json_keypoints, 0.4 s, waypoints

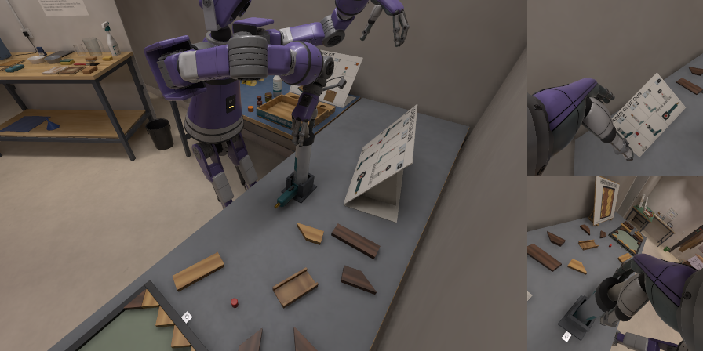R 404 18 1084, 1 1 -100, 15 -99 -1, 75, tips 15 1 124, 24 92 125, 6 92 125, -10 41 65. L 464 321 1334, 0 0 -100, -100 0 0, 96, tips 15 12 123, 21 -106 124, 4 -106 125, -13 -107 122. Base. Camera 789 -593 1546, -52 53 -67, 74 68 -3
{"right": {"points": [403.0, 16.9, 1204.4, 396.7, 65.0, 1084.7, 411.3, -29.3, 1084.1], "thumb": [15.2, 1.5, 124.4], "index": [23.5, 91.7, 125.5], "middle": [6.2, 92.0, 125.4], "ring": [-9.7, 40.8, 64.9]}, "left": {"points": [464.4, 320.4, 1454.1, 406.4, 320.6, 1334.1, 522.4, 320.5, 1334.1], "thumb": [15.0, 12.0, 123.1], "index": [21.1, -105.7, 124.2], "middle": [4.0, -106.2, 125.3], "ring": [-12.5, -106.9, 121.5]}, "base": [0.0, 0.0, 0.000]}

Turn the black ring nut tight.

{"right": {"points": [403.7, 17.4, 1204.4, 363.7, 43.8, 1084.4, 444.3, -8.1, 1084.4], "thumb": [15.5, 0.7, 124.3], "index": [24.4, 91.3, 125.4], "middle": [6.2, 92.2, 125.4], "ring": [-9.8, 41.1, 64.5]}, "left": {"points": [465.0, 321.2, 1453.5, 407.0, 321.2, 1333.5, 523.0, 321.2, 1333.5]}, "base": [-0.7, -0.2, 0.000]}
